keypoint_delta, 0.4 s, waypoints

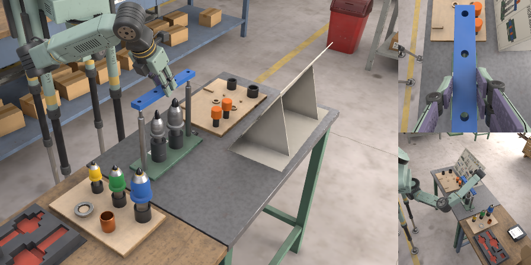R -89 578 1025, 27 89 37, 81 0 -58, 31. Base. Camera 1633, 1 59 81, 100 -2 0

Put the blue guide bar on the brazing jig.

R500508500526501482475501518 B499500500
